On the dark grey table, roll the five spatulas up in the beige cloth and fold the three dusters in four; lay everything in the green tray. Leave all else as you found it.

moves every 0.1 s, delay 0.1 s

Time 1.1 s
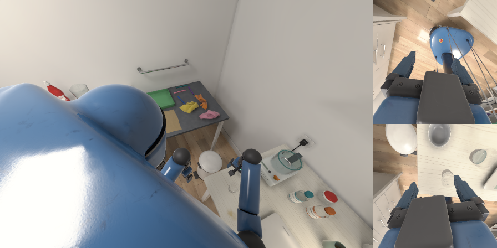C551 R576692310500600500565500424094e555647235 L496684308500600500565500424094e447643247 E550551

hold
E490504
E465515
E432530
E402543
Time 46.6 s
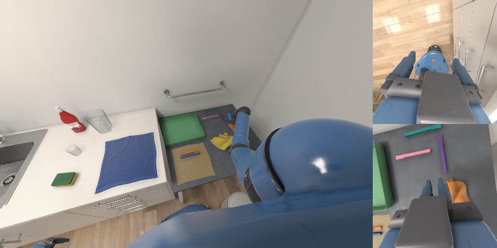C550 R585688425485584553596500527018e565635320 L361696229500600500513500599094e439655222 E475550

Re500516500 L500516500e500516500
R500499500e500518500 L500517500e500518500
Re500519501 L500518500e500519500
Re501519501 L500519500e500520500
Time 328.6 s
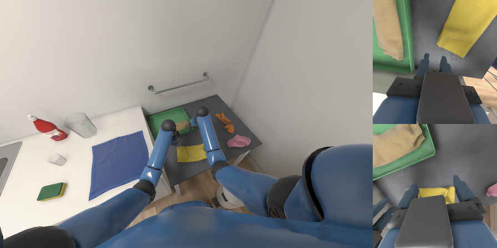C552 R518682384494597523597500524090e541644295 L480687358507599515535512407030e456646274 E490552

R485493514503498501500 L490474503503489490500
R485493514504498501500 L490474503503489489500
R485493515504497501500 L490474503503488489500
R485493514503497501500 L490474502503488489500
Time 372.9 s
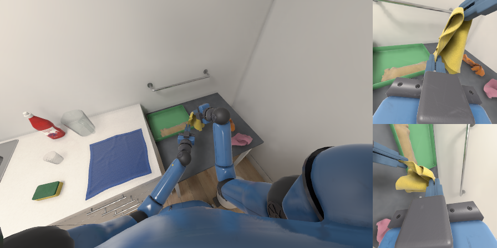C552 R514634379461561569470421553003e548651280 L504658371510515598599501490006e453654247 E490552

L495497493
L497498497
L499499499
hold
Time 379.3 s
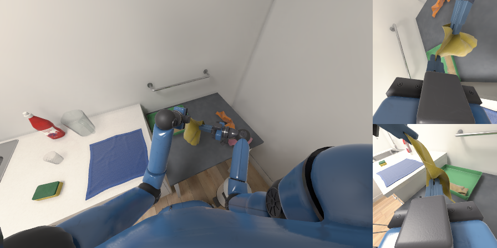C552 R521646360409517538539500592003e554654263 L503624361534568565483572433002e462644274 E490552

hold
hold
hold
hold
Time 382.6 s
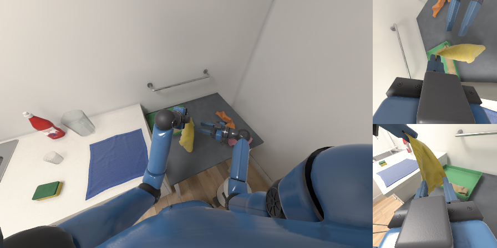C552 R521646361409517538539500592041e554654263 L502624360534568565484572433002e462644274 E490552

hold
hold
hold
hold
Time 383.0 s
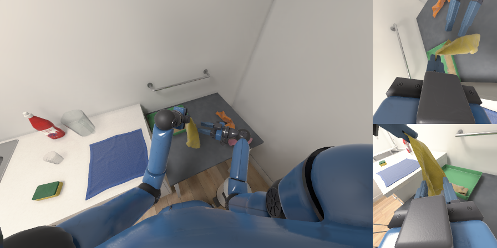C552 R521646361409517538539500592041e554654263 L503624360534568565484572433002e462644274 E490552

hold
hold
hold
R506499497 L500497501
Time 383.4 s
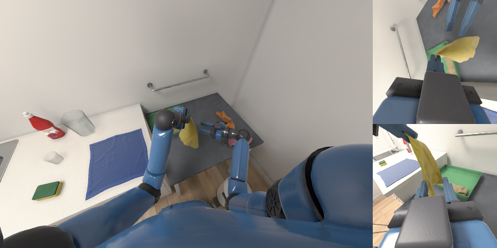C552 R521646361409517538539500592041e554654263 L503624360534568565484572433002e462644274 E490552

R514499493499500499500 L500494502
R521499491 L499490503501499499500
R524501490500500500500 L499487504502498498500
R520511490500499500500 L499486504502499497500
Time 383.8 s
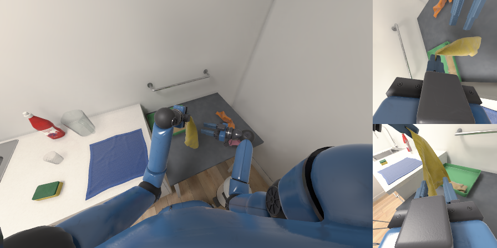C552 R526645358409518538539500592041e555654262 L502622361534567566485573433002e463644276 E490552

R515523492500498500500 L498486504502499497500
R513529494500497500500 L498487504502499498500
R512528494 L499489504502499498500
R509523495500498500500 L499491503
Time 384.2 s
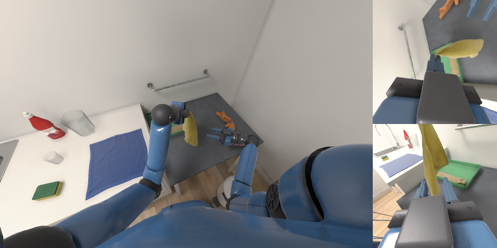C552 R534654354408518536536500593041e555654261 L502616363535564568489575435002e463642279 E490552

R506516496 L499493501501500499500
R504508498 L500496500
R501502499
hold
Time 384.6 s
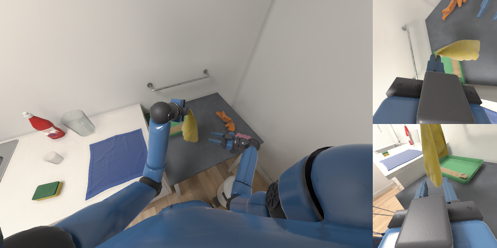C552 R537662353408517534535500594041e555654261 L501613364536562570491577436002e463641280 E490552

hold
hold
hold
hold
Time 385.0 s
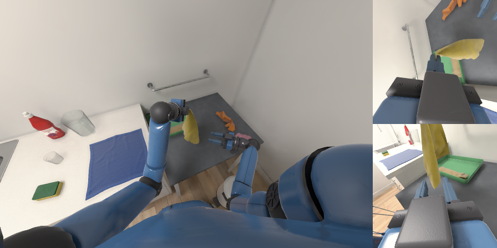C552 R537661353408518534535500594041e555654261 L501613364536562570491577436002e463641280 E490552

hold
hold
hold
hold
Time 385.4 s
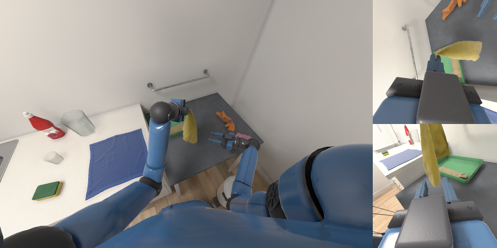C552 R537661353408518534535500594041e555654261 L501613364536562570491577436002e463641280 E490552

hold
hold
hold
hold
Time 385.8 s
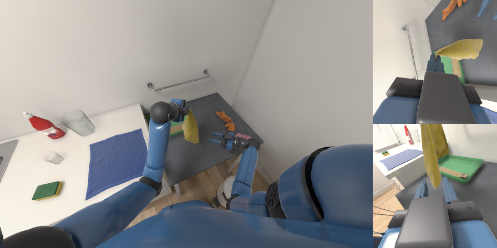C552 R537661353408518534535500594041e555654261 L501613364536562570491577436002e463641280 E490552

hold
hold
hold
hold
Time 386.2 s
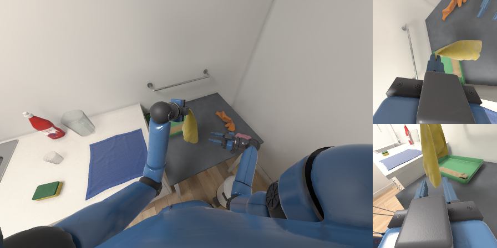C552 R537661353408518534535500594041e555654261 L501613364536562570491577436002e463641280 E490552

hold
hold
hold
hold
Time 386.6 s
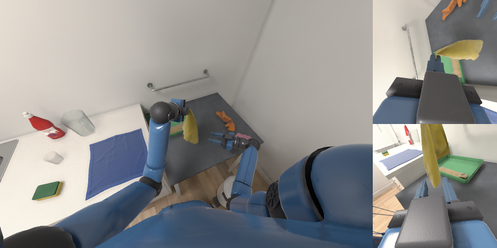C552 R537661353408518534535500594041e555654261 L501613364536562570491577436002e463641280 E490552

hold
hold
hold
hold
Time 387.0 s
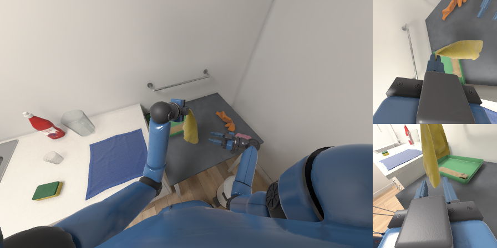C552 R537661353408518534535500594041e555654261 L501613364536562570491577436002e463641280 E490552

hold
hold
hold
hold
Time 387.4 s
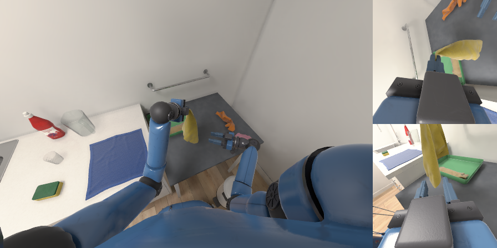C552 R537661353408518534535500594041e555654261 L501613364536562570491577436002e463641280 E490552

hold
hold
R498500502500498500500 L500499500500502500500
R496500506500497500500 L500500499500505500500
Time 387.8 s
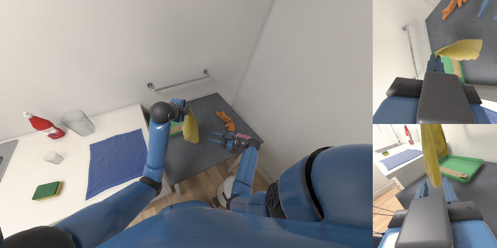C552 R537662353408518534534500594041e555654261 L501613364536562569490577436002e463641280 E490552

R495499510500496500500 L499500499500509500500
R494499511500495500500 L498500498500512500500
R493499512500494500500 L499500498500513499500
R492499512500494501500 L499501497500513499500
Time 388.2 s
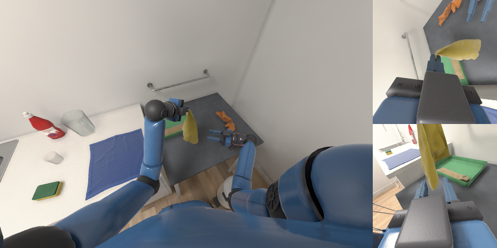C552 R534661357405517527528500596041e557654267 L501613363546562563481576438002e461641281 E490552

R493499513500495501500 L499500497500513500500
R493499512500495500500 L499500497500513500500
R493499512500494500500 L499500497500513500500
R493499513500494501500 L499500497500513500500
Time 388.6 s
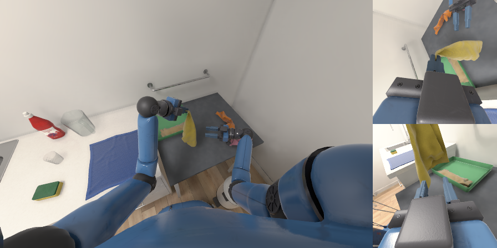C552 R531661363403516519519500598041e560652276 L501613362558562553470577443002e457640284 E490552

R493499513500495501500 L499501497500512500500
R493500512500495500500 L499501497500512500500
R493500512500494500500 L498500497500513500500
R493499512500494500500 L498500497500513500500
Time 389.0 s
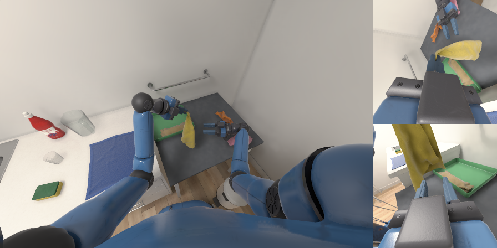C552 R528661368402515510510501599041e562649285 L500613361567562541459577450002e454639286 E490552

R493499512500494500500 L498501497500513500500
R494499512500495501500 L499500496500512500500
R495499510500496501500 L498499497500510500500
R496499507500497500500 L499500498500507500500
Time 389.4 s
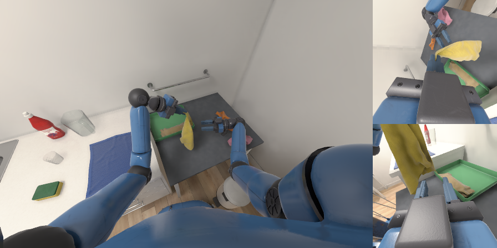C552 R525661374401514502502501600041e563644295 L500614360573562528451577459002e451637290 E490552

L500500499500504500500
hold
hold
hold
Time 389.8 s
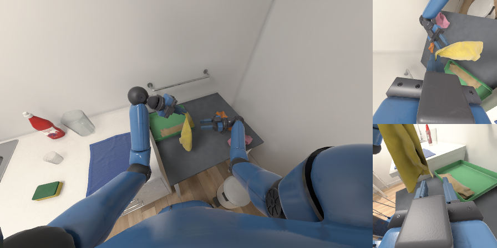C552 R524661375401514500500501600041e563643298 L499614359575562524449577461002e451636291 E490552

hold
hold
hold
hold
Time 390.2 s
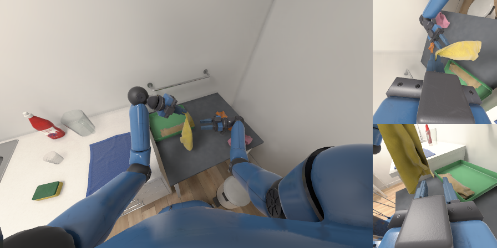C552 R524661375401514500500501600041e563643298 L499614359575562524449577461002e451636291 E490552

hold
hold
hold
hold
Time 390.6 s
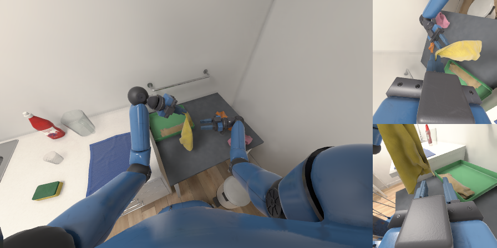C552 R524661375401514500500501600041e563643298 L499614359575562524449577461002e451636291 E490552

hold
hold
hold
hold
